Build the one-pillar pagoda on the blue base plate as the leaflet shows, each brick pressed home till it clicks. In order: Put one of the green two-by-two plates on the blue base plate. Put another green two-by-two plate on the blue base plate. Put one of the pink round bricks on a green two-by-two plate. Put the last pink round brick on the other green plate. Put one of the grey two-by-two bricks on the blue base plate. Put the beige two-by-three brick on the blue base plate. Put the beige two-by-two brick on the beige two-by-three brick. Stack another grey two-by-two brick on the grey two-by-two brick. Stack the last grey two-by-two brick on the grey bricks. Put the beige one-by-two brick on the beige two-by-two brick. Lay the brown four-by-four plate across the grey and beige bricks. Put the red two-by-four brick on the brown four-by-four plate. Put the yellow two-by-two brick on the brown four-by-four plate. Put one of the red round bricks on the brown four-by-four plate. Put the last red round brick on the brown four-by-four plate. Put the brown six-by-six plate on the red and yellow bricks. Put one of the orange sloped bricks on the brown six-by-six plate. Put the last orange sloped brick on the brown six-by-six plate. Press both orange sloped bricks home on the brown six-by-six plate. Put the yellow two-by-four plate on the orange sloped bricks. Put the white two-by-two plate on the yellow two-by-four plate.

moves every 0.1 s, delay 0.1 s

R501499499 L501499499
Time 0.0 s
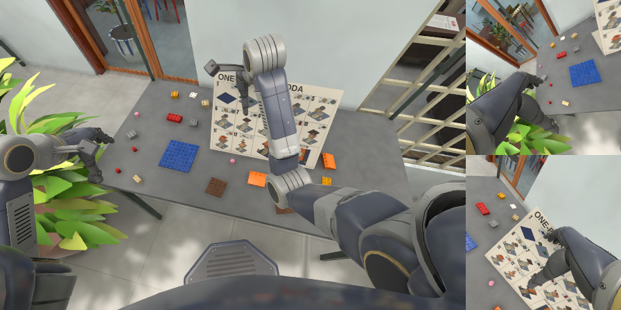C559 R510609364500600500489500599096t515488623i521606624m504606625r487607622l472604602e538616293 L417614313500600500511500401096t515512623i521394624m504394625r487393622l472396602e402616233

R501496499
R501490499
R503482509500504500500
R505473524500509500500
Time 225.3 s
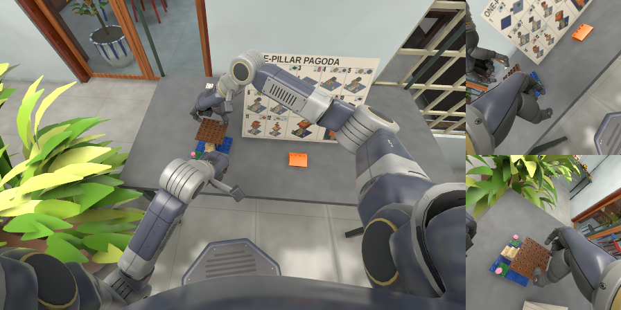C559 R484627354502600498403503523045t517507618i514589620m506544574r490540566l479539559e575587314 L494640310500600500462500408021t515478625i515428626m506457574r490460566l478461559e442632236

Rt499484503i501508502l500500501
Rt499493500i501505499
Rt498497499
hold
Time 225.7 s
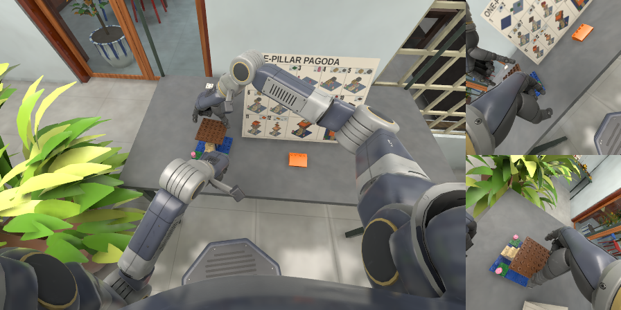C559 R484627354502600498403503523070t516489623i515604624m506544574r490540566l478539560e575587314 L494640310500600500462500408021t515478625i515428626m506457574r490460566l478461559e442632236

hold
hold
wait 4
R514495496500499500500t500510502i500490502e513498496
R530492493e525500490
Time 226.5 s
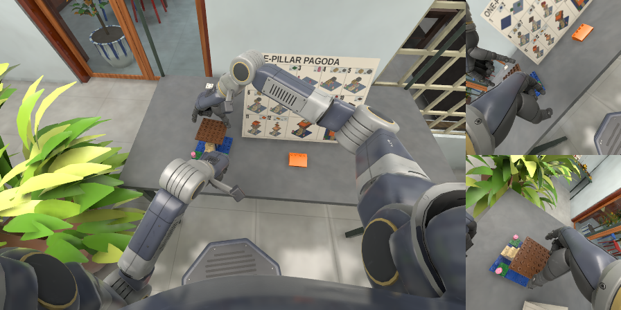C559 R485627354502600498403503523072t515488623i515605624m506544574r490540566l478539560e575587314 L494640310500600500462500408021t515478625i515428626m506457574r490460566l478461559e442632236

R545494490501498501500t500508501e535505481
R554499487500497501500i500496501l501500499e540509473
R558504486500497500500t500506501i500493501m500500497r500500497l501500497e540511468
R558509487500497500500t501500500i500499500m500500501r500501500l501500500e536513464
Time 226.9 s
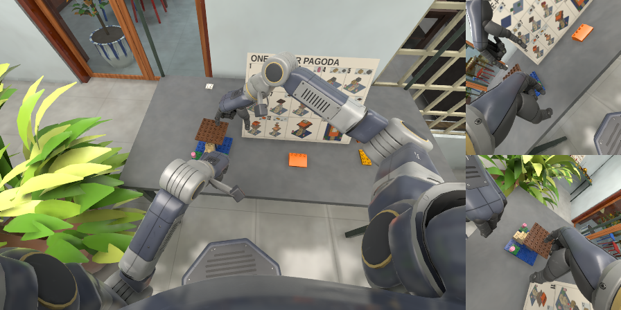C559 R505626350501600500402501520056t515498625i515595626m506544574r490540566l479539559e590590306 L494640310500600500462500408021t515478625i515428626m506457574r490460566l478461559e443632236

R558516487500497500500t500504500i500496500m500500499r500501499l500500499e531515460
R558523487500497500500t500497499i500504499m500500502r500500502l500500501e527515458
R558531486499497500500l500500501e522516456
R559535486499497500500e516516457
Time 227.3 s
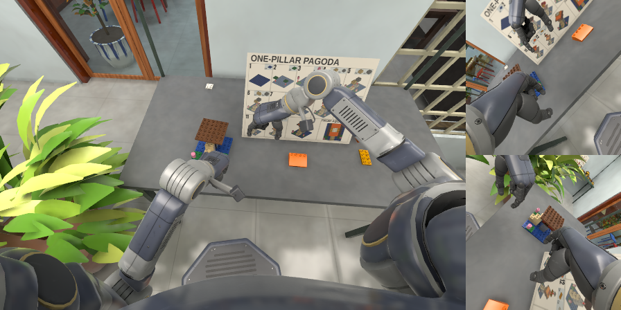C559 R531634345500600500401500515054t515500625i515593626m506544574r490540566l479539559e604596288 L493640310500600500462500408021t515478625i515428626m506457574r490460566l478461559e443632236

R558532487500497500500t500499500e512513460
R556526487500497500500e509507466
R546518489e507503475
R534511492500498499500e505500484
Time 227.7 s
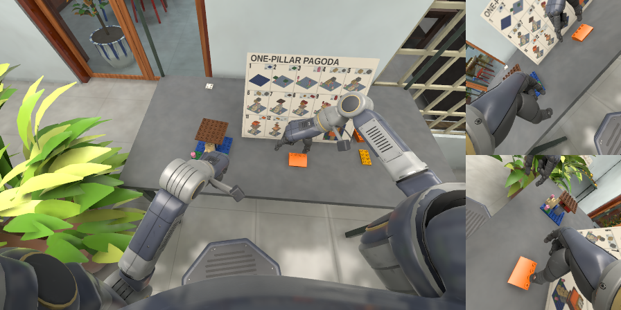C559 R558648339499600500401499512057t515498624i515595625m506544574r490540566l479539560e610602268 L493640310500600500462500408021t515478625i515428626m506457574r490460566l478461559e442632236

R518505495e503499493
hold
hold
hold
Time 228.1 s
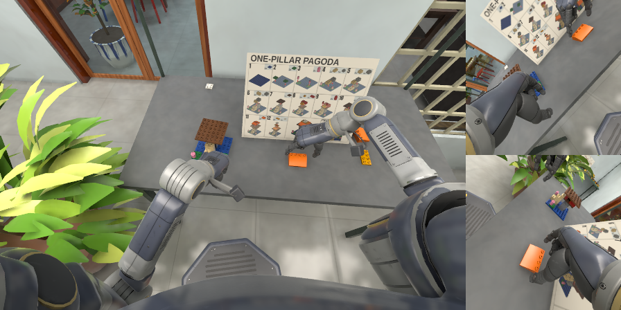C559 R562649337500600500401500510057t515498624i515595625m506544574r490540566l479539560e611602265 L493640310500600500462500408021t515478625i515428626m506457574r490460566l478461559e443632236

hold
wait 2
R499507500t500505500i500494500
R499515500
R499516499i500494500
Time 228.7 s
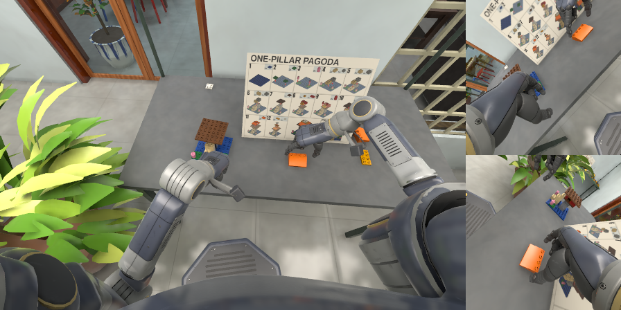C559 R562652338500600500401500510052t515501625i515592625m506544574r490540566l479539560e610603266 L493640310500600500462500408021t515478625i515428626m506457574r490460566l478461559e443632236

R499512499t500504500i500494500
R499508499t500504500i500494500
R499505499t500504500i500494500
Rt500504500i500494500
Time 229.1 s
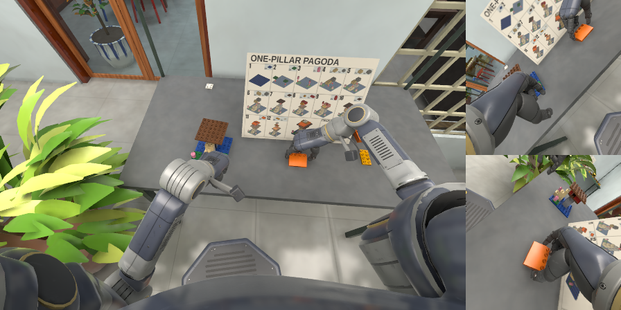C559 R562656338500600500401500510045t515505625i515585625m506544574r490540566l479539560e609605265 L493640310500600500462500408021t515478625i515428626m506457574r490460566l478461559e443632236

Rt500504500i500495500
hold
Rt500512500i501488499m500500497r500500498l500500498
Rt501520499i502480498r500500497
Rt501522498i502479497m500500497r500500497l501500497
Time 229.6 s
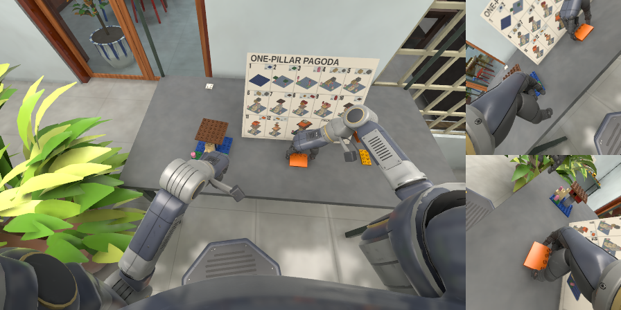C559 R562657338500600500401500510040t515507625i515581625m506544573r490540565l479539559e609605265 L493640310500600500462500408021t515478625i515428626m506457574r490460566l478461559e443632236

Rt501523497i502478496m500500497r500500497
Rm500500497r500500497l501500497
Rm500500497r500500497
Rm500500497r500500497l500500498
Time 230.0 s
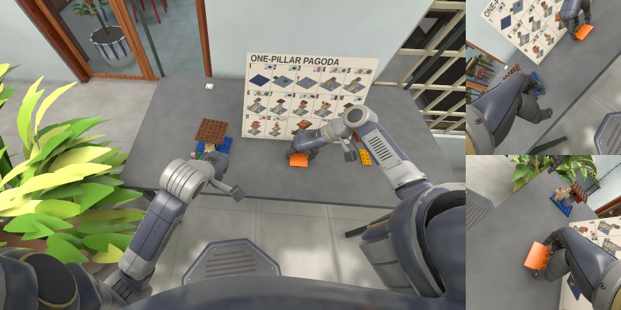C559 R562657338500600500401500510039t515508624i516581625m506544569r490540561l479539555e609605265 L493640310500600500462500408021t515478625i515428626m506457574r490460566l478461559e443632236

Rt502523498m500500497r500500497l500500498
hold
Rm500500497r500501498l500501498
R500494499
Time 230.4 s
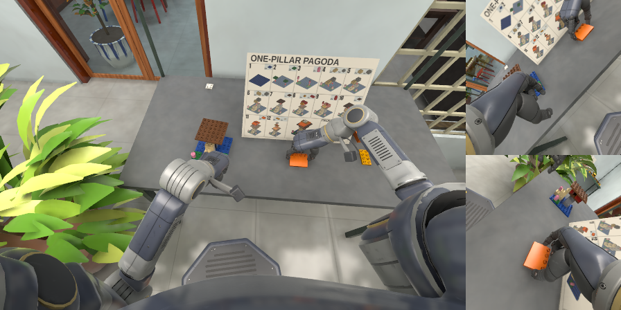C559 R562657338500600500401500510039t515508624i516580625m506544566r491540558l479539553e609605265 L493640310500600500462500408021t515478625i515428626m506457574r490460566l478461559e443632236

R497487499
R485477501m500501499r499501499l500501499
R471469504500501500500e503491515
R456463506500503500500e500488525
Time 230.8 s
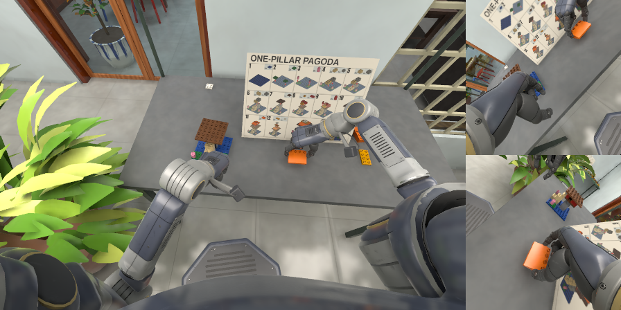C559 R556648339500600500401500511040t515508624i516580625m506545563r490541557l479541551e610602268 L493640311500600500462500408021t515478625i515428626m506457574r490460566l478461559e442632236

R445459508500503500500r500502499l500501499e496487534
R439460508500503500500e490487540
R439465508500503500500e485487542
R439473508500503500500e480488542
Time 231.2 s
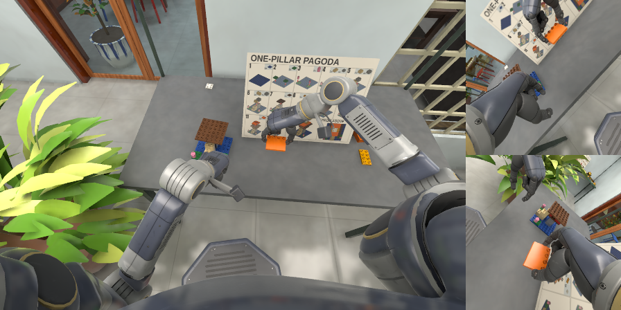C559 R534633342500600500401501515040t515508624i516580625m506545563r490543556l478542551e608598280 L493640310500600500462500408021t515478625i515428626m506457574r490460566l478461559e442632236

R440481508501504500500e475489541
R440487508501504501500e471490538
R440491508500503501500e466490536
R440496508500503501500e461491533
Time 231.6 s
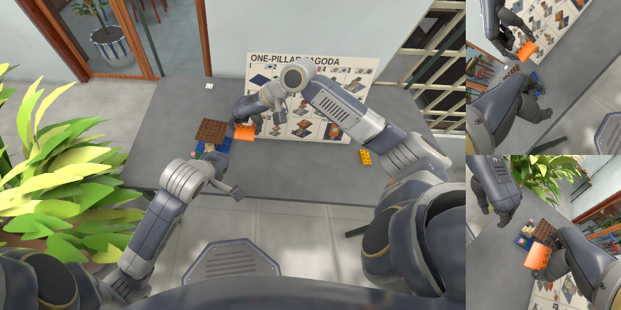C559 R505625346500600499402501520040t515508624i516580625m506545563r490543556l478542551e593591303 L493640310500600500462500408021t515478625i515428626m506457574r490460566l478461559e442632236

R442501508501503500500e459494528
R452507506501503500500e464498520
R465511504e473500512
R482512502
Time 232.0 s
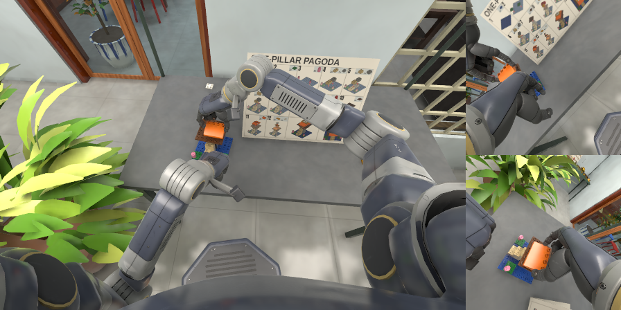C559 R486627349501600500403501523040t515508624i516580625m506545563r490543556l478542551e581589311 L494640310500600500462500408021t515478625i515428626m506457574r490460566l478461559e443632236

R495510500
R501506500
R501502500500501501500
hold
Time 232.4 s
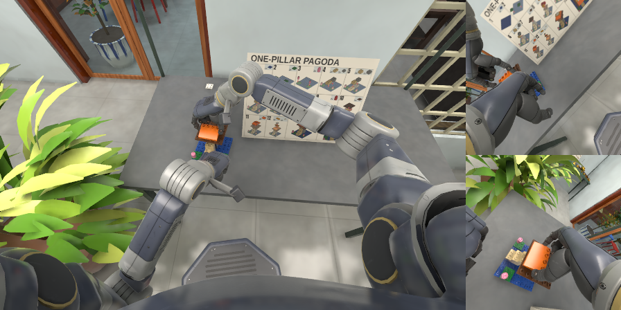C559 R482631350500600500403500524040t515508624i516580625m506545563r490543556l478542551e576590312 L494640310500600500462500408021t515478625i515428626m506457574r490460566l478461559e443632236

Rt503524498
hold
hold
hold
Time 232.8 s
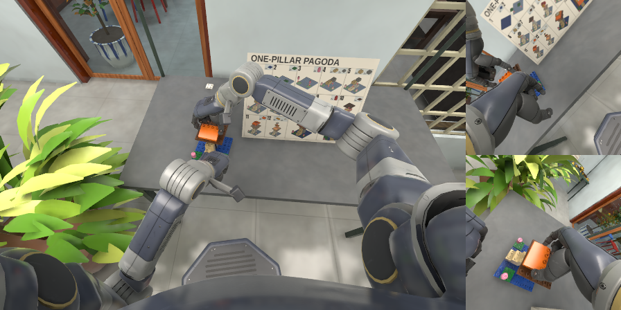C559 R482631350500600500403500524040t516508625i516580625m506545563r490543556l478542551e577591312 L494640310500600500462500408021t515478625i515428626m506457574r490460566l478461559e443632236

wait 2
R501501498501499499500
R501502498502499498500
R501502499t500523497
R500501499
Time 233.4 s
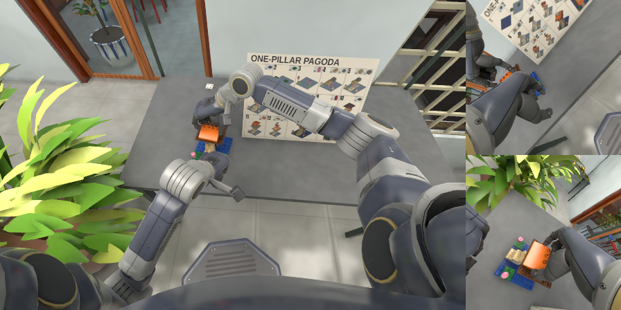C559 R483631350501600501403501524040t517508625i516580625m506545563r490543556l478542551e577591312 L494640310500600500462500408021t515478625i515428626m506457574r490460566l478461559e443632236

hold
R501500499
hold
R499500500
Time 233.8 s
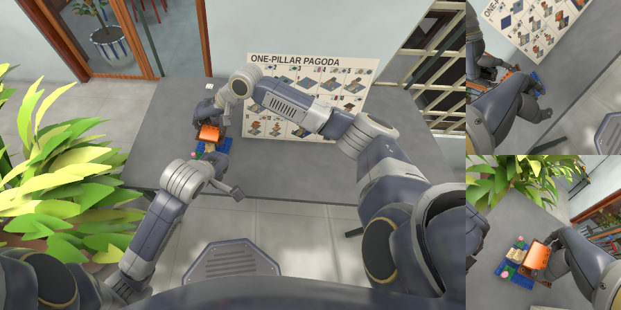C559 R483632350501600501403501524040t516508624i516580625m506545563r490543556l478542551e577591312 L494640310500600500462500408021t515478625i515428626m506457574r490460566l478461559e443632236

hold
R498500499
R499500498
R501500497
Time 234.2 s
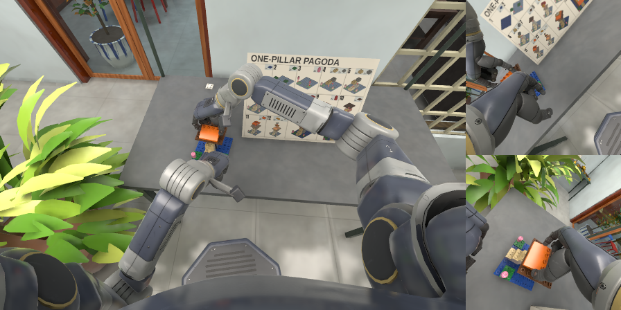C559 R483632350501600501403501524040t516508624i516580625m506545563r490543556l478542551e577591312 L494640310500600500462500408021t515478625i515428626m506457574r490460566l478461559e443632236

hold
R502500499
R501500501
R500500501
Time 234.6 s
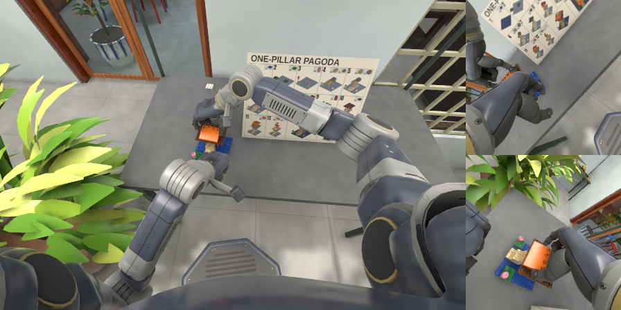C559 R483632349501600501403501524040t516508624i516581625m506545563r490543556l478542551e577591311 L494640310500600500462500408021t515478625i515428626m506457574r490460566l478461559e443632236

R498500500
R498500499
R499500498
R500500497
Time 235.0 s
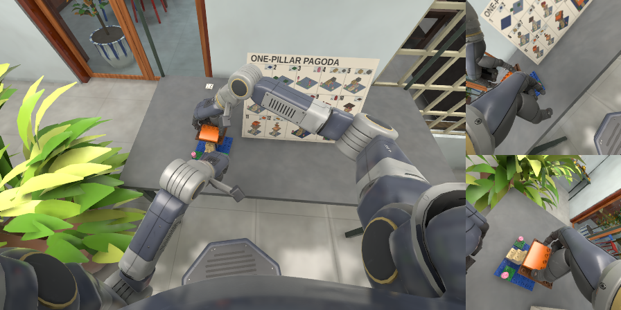C559 R483632350501600501403501524040t516508624i516580625m506545563r490543556l478542551e576591312 L494640310500600500462500408021t515478625i515428626m506457574r490460566l478461559e443632236

R501501498
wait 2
R500500500t501512500i501489499
Rt500499500i500499500
R500499499t500498500i500501500
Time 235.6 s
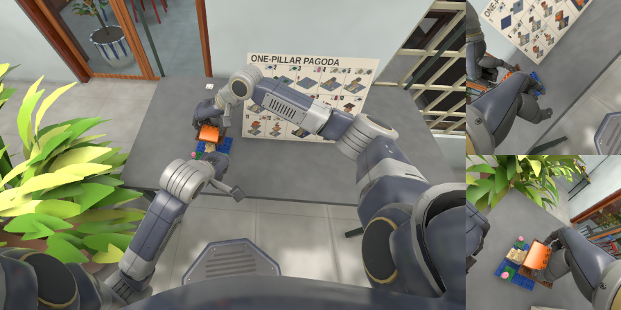C559 R483632350501600501403501524042t516506624i515582625m506545563r490543556l478542551e577591312 L494640310500600500462500408021t515478625i515428626m506457574r490460566l478461559e443632236

R500498499t500498500i500503500
R500493499t500497500i500503500
R503486499t500493500i500510500m500499503r500499502l500499501
R515477496500503500500t500492500i500512500m500499506r500497503l501497503
R529470493500507501500t500495500m500498507r500498506l500499504e526490494
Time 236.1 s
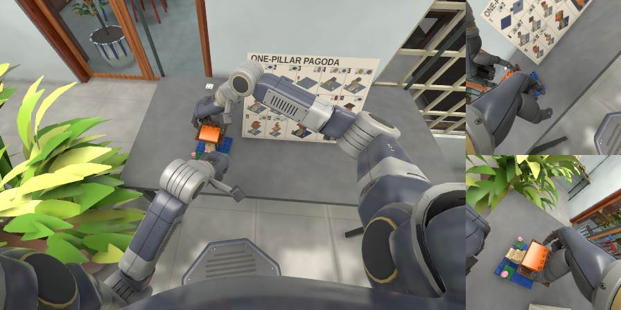C559 R484628349501600501403501524051t515501624i515590625m506544565r490542557l478541551e577590312 L494640310500600500462500408021t515478625i515428626m506457574r490460566l478461559e443632236

R546466490500511500500m500500506r500499504l500499503e540489486
R558465488500514500500m500500505r500500503l500499506e545492477
R563470489500515500500r500500502e545496470
R563477490499515500500m500500502r500500502e541498466
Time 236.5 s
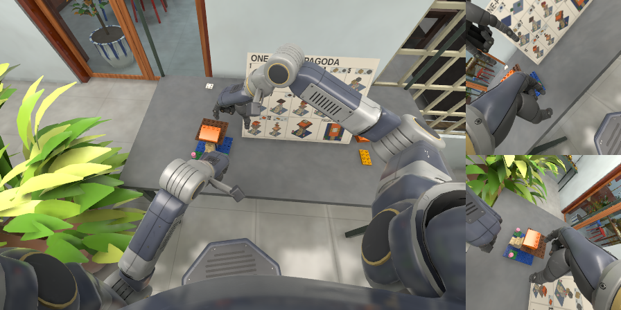C559 R505614345501600502409500541057t515498624i515596625m506543573r490540562l478539557e593586305 L494640310500600500462500408021t515478625i515428626m506457574r490460566l478461559e443632236

R562484491499515500500r500500502e537500462
R561488493499514500500r500500502e533501459
R561491495499514500500r500500502e527502459
R561492498500515499500e523503459
